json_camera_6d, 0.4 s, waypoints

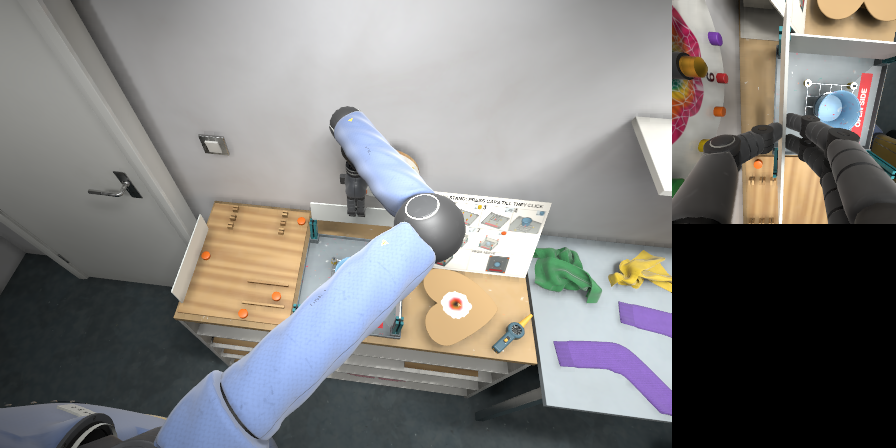R 73 -53 1275, 8 57 82, -13 82 -56, 0, tips 0 -11 176, 15 8 177, -15 9 177. Base. Camera 1312, 0 -53 -85
{"arm": {"position": [0.073, -0.053, 1.275], "rotation": [0.988, 0.066, -0.141, -0.134, 0.819, -0.557], "gripper": 0.000, "thumb": [0.000, -0.011, 0.176], "index": [0.015, 0.008, 0.177], "middle": [-0.015, 0.009, 0.177]}, "base": [0.000, 0.000, 0.000]}

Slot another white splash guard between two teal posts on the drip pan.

{"arm": {"position": [0.075, -0.049, 1.285], "rotation": [0.986, 0.074, -0.150, -0.149, 0.801, -0.580], "gripper": 0.000, "thumb": [0.000, 0.014, 0.162], "index": [0.015, -0.012, 0.167], "middle": [-0.015, -0.010, 0.168]}, "base": [0.000, 0.000, 0.000]}
